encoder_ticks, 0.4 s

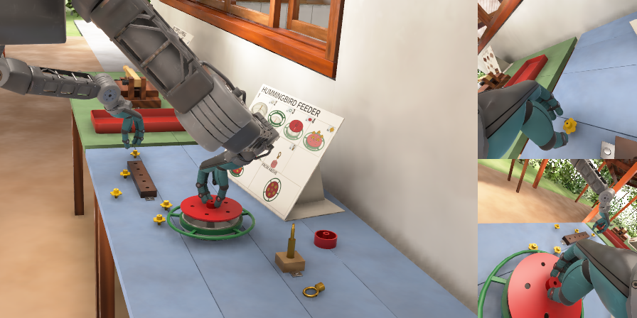R joints 36 30 -67 78 87 -58 -78, 428 -67 79, -1 4 -100, -26 96 4, 17, tips 15 29 125, 24 62 125, 6 61 125, -10 43 56. L joints -8 28 4 84 8 -44 34, 470 497 52, 3 1 -100, -87 -50 -4, 31, tips 15 -24 124, 24 -70 125, 6 -70 125, -10 -41 66. Torso joints 551. Base. Camera -281 -1199 640, 54 78 -32, 83 -55 6
2455,2392,1284,2934,3042,1383,1160,17,15,29,125,24,62,125,6,61,125,-10,43,56,1954,2368,2093,3009,2138,1548,2440,31,15,-24,124,24,-70,125,6,-70,125,-10,-41,66,551,0,0,2048

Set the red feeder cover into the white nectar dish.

2452,2386,1283,2921,3039,1388,1152,2,15,46,120,23,56,123,6,51,121,-10,43,56,1953,2368,2093,3009,2139,1548,2439,31,15,-23,124,23,-70,126,6,-70,125,-10,-41,67,551,0,0,2048
